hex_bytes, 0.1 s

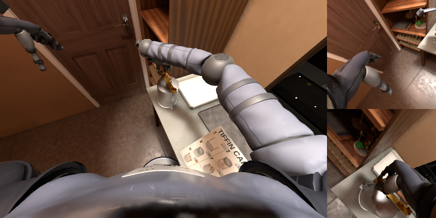R -4 474 549, 0 100 0, 75 0 66, 11, tips 16 28 125, 16 63 126, 6 45 69, -10 42 62, -22 41 55. L -403 242 360, 0 100 0, 1 0 -100, 96, tips 15 12 123, 21 -106 124, 4 -106 125, -13 -107 122, -28 -104 102. Base. Camera 1484, 0 86 51, 100 0 0

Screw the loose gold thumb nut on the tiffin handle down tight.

800800800800800800D587FF7E380D802820800800800800800800800800800800800800800800800800000800800800800800800800800800800800800800800800800800800
